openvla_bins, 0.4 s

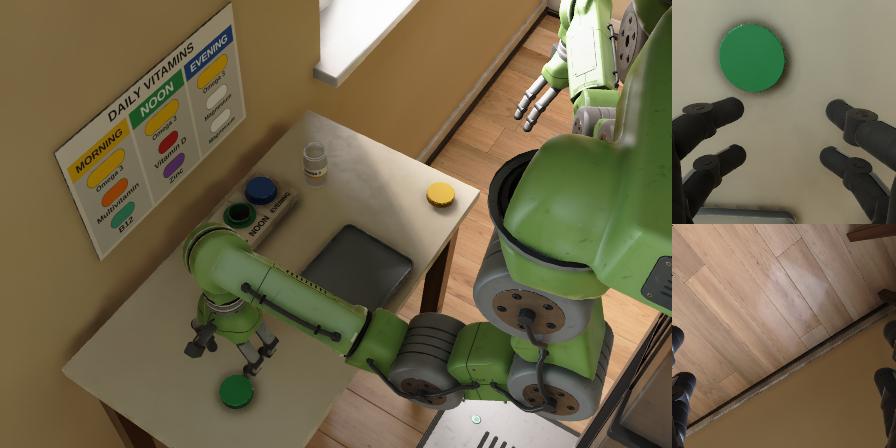R 451 -233 1616, 0 60 80, -93 30 -23, 126, tips 18 -74 147, 18 74 147, -18 74 147, -18 -74 147. L -153 191 1216, 0 59 81, -83 -45 32, 53, tips 19 35 146, 18 -34 147, -18 -35 146, -18 35 147. Base. Camera 1144, 0 -60 -80

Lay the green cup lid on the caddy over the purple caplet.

128 128 128 128 128 128 255 128 128 128 128 128 128 128 128 128 128 128 128 127 160 116 128 128 128 109 128 128 128 128 128 128 128 128 128 128 128 128 128 128 128
